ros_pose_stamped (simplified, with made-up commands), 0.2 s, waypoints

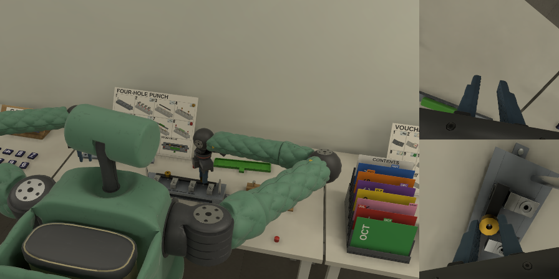R 704 -88 76, 0 0 -100, -83 -55 0, 27. L 603 393 172, 0 -1 -100, -34 94 -1, 26. Base. Camera -670 -395 1296, 79 16 -59, 21 -98 2
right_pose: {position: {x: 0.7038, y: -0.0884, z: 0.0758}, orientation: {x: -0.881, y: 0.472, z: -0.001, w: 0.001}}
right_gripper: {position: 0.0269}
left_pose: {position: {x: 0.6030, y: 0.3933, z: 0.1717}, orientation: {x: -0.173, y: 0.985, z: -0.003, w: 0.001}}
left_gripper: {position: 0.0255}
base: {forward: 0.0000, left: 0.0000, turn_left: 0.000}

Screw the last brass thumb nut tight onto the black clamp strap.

right_pose: {position: {x: 0.7032, y: -0.0886, z: 0.0756}, orientation: {x: -0.748, y: 0.663, z: -0.001, w: 0.000}}
right_gripper: {position: 0.0000}
left_pose: {position: {x: 0.6031, y: 0.3934, z: 0.1715}, orientation: {x: -0.173, y: 0.985, z: -0.003, w: 0.001}}
